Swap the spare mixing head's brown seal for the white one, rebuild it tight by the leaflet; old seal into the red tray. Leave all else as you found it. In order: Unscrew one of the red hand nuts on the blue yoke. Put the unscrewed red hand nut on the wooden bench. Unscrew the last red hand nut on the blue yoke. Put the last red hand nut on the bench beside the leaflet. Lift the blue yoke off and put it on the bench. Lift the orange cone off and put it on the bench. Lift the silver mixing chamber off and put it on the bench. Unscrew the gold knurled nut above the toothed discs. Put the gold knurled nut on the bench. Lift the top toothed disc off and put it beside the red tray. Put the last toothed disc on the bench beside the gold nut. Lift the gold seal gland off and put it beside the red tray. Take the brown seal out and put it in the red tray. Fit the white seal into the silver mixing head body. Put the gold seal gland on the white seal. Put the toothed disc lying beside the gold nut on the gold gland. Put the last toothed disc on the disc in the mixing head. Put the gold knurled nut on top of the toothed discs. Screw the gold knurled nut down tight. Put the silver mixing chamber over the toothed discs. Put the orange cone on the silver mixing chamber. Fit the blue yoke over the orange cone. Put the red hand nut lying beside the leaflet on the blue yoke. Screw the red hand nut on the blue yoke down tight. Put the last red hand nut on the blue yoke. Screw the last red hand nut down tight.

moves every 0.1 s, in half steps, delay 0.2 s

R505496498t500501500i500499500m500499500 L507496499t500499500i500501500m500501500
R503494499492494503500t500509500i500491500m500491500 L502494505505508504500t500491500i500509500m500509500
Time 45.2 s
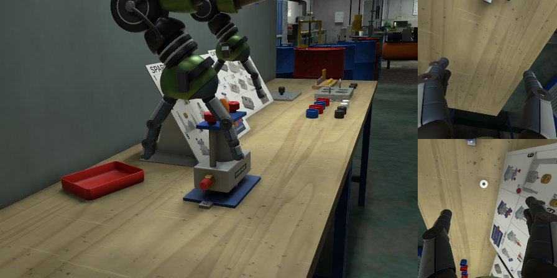C516 R515548529500600500402500519126t500425646i512574647m488574647e578462514 L492552409500600500598500481126t500575645i512426647m488426647e552457400

R500492500479486508500t500512500i500488500m500488500 L491492515513522510500t500488500i500512500m500512500
R497488501464472516500t500511500i500489500m500489500 L483488527521538516500t500489500i500511500m500511500
R496480498453462525500t500510499i500490499m500490499 L479482536528552520500t500489500i500511500m500511500
R495474496450454532500t500511500i500489500m500489500 L481474540531562523500t500496501i500503501m500503501
R497470492451450534500t500511500i500489500m500489500 L488470541530568525500t500483501i500513501m500513501
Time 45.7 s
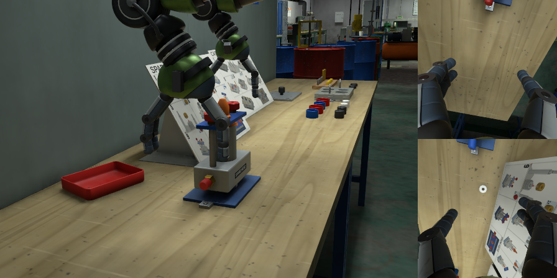C516 R514547529496599486400497509106t500437646i512561647m488561647e578462516 L489551412495599508594508467107t500563646i512438647m488438647e555462400

R496468489454446536500t500512500i500488500m500488500 L497464536526570525500t500497499i500504499m500504499
R499466488460442539500t500511500i500489500m500489500 L505458531521572525500t500499499i500502499m500502499
R501466487465440541500t500511500i500489500m500489500 L515454525518574524500t500495500i500504500m500504500
R506466487469438543500t500511500i500488500m500488500 L526450519516574523500t500502500i500499500m500499500
R510468487473438543500t500504500i500497500m500497500 L538448513511576523500i500499500m500499500
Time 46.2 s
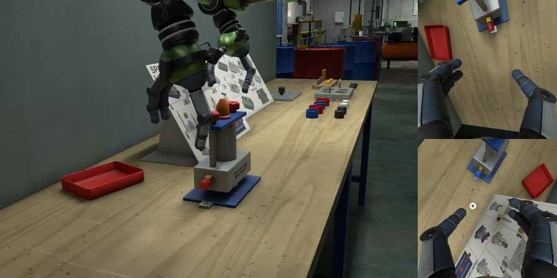C516 R512541526485585449408469476073t500454646i512545647m488545647e583466521 L487544421488594533563533430091t500554646i512447647m488447647e566474400

R512468488479436545500t500516497i500487498m500487498 L548444505508576521500
R517470488483436545500t500502500i500499500m500499500 L558442498501576521500
R518472489488434545500t500515497i500487498m500487498 L566440491497576521500
R521476492494434546500t500497501i500501501m500501501 L572438483493576521500
R522478495499434546500 L578436475489576519500
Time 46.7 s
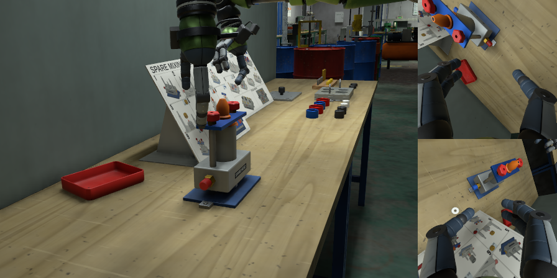C516 R514534523489569428442437448048t500467645i512533646m488533646e589472522 L496532423495590543510544411092t500555646i512446647m488446647e580485398

R524484491507434543500 L585434465484576519500
R521490488516432541500i500502500m500502500 L591432456480574519500
R518496480525434536500 L595428447476572518500
R514500475533436533500 L599426440470572517500
R510500469539438529500 L602422433466568517500
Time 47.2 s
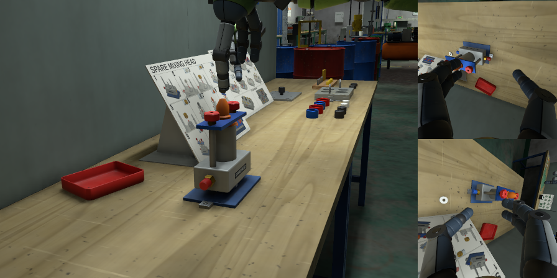C516 R519531522504570429496429429050t500466645i512533647m488533647e596479518 L513518417504594533454531417092t500555646i512446647m488446647e596493396

R508498468546440530500 L604420429464566516500
R505490465549442527500 L594426431465556513500
R503482464551444528500 L576440441469544510500
R502472463554448527500 L551460462480528506500
R502464463554450527500 L526480481
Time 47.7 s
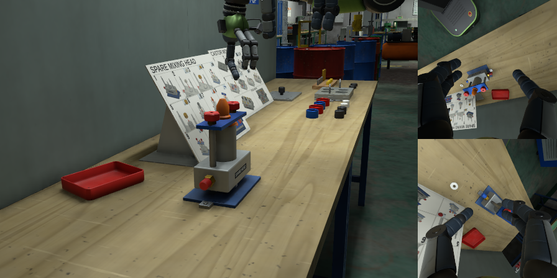C516 R520530516513590459545458421051t500465645i512533647m488533647e604486508 L534502402502600507417505445092t500555646i512446647m488446647e613498392

R503460466548458525500 L510492493
R502462472539466520500 L503498499498500499500
R502472481525478514500
R502484490512488508500 L502500501
hold
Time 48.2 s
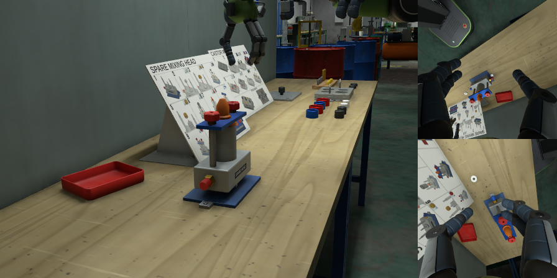C516 R520523510502600497574496433051t500465645i512533647m488533647e614492498 L539498398500600500412500452092t500555646i512446647m488446647e618499391

hold
hold
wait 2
R504498500 L504498500
hold
L504498500
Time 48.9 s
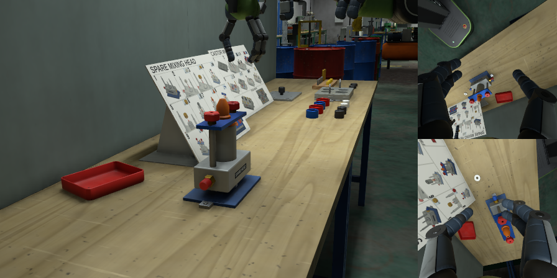C516 R520522509500600500576499435051t500465645i512533647m488533647e616493497 L539498398500600500412500452092t500555646i512446647m488446647e618499391

R504500500
hold
hold
B500501499
B503504491
B507509478
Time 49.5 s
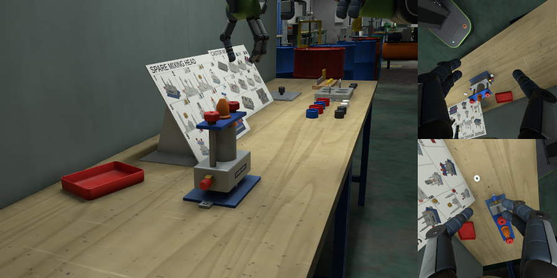C516 R521522509500600500576499435051t500465645i512533647m488533647e616493497 L539498398500600500412500452092t500555646i512446647m488446647e618499391

B512515462
B517520449
B521524438
B524528430
B526530424
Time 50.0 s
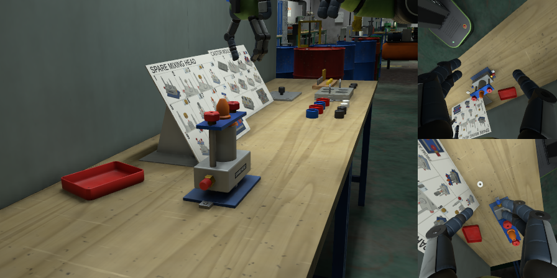C516 R523522518500600499570499428051t500465645i512533647m488533647e617493497 L531498406500600500408500461092t500555646i512446647m488446647e608499391

B527530423
B526529425
B523527430
B520523438
B516519450
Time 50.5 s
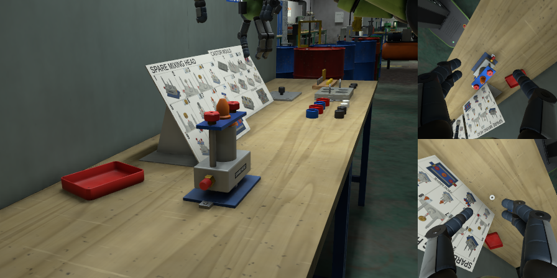C516 R531522540500600500548499413051t500465645i512533647m488533647e617493495 L509498429500600500401500486092t500555646i512446647m488446647e581499395

B512514464
B507509479
hold
hold
hold
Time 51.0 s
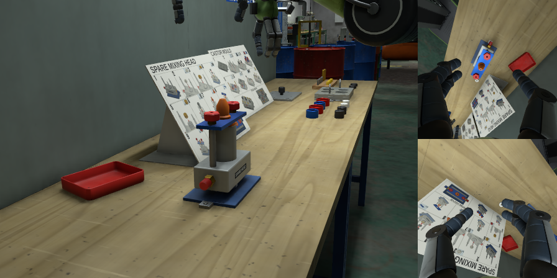C516 R540522552500600499534499406051t500465645i512533647m488533647e617493494 L500498447500600500400500502092t500555646i512446647m488446647e566499402

hold
hold
hold
hold
R501498498
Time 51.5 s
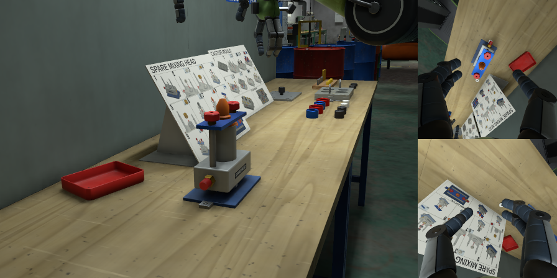C516 R541522552500600499534499406051t500465645i512533647m488533647e617493494 L501498447500600500400500502092t500555646i512446647m488446647e566499402

hold
hold
R503502499 L503502499
R503512499e497512501 L503512499e497512501
R503528499e497528501 L500528500e496528503
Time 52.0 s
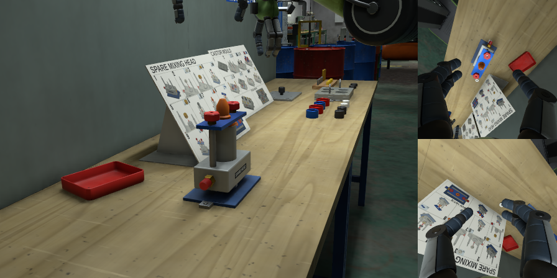C516 R540522552500600499534499406051t500465645i512533647m488533647e617493494 L501498447500600500400500502092t500555646i512446647m488446647e565499402

R503546499e499544502 L501546498e499544502
R501558498e500552500 L501558498e504552497
R501562498e500552500 L503560499e504554495
R503556499e500552500 L503556499e501552498
R503552499e499550502 L503552499e500552500
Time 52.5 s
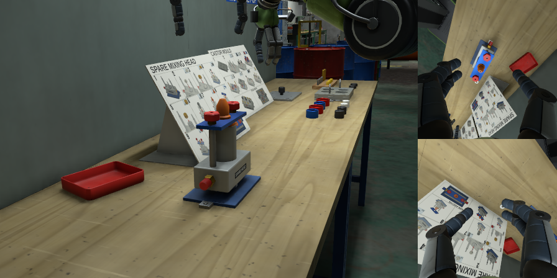C516 R540529552500600499534499406051t500465645i512533647m488533647e617499494 L500505447500600500400500502092t500555646i512446647m488446647e566505401

R503548499e497550501 L503550499e499552502
R501550498e497550501 L503550499e499552502
R501548498e497550501 L503548499e496552503
R500550500e497550501 L501550498e496552503
R503544499e496550503 L501544498e496552505
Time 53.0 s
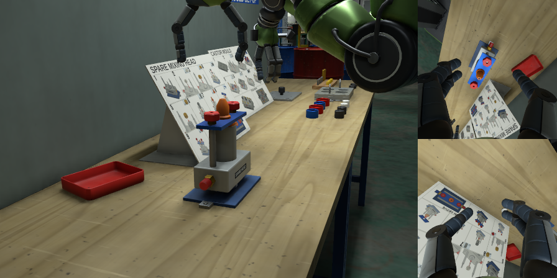C516 R540541552500600499534499406051t500465645i512533647m488533647e617510494 L501517447500600500400500502092t500555646i512446647m488446647e566516401

R503534499e496546505 L501534498e491548509
hold
hold
L503500499
hold
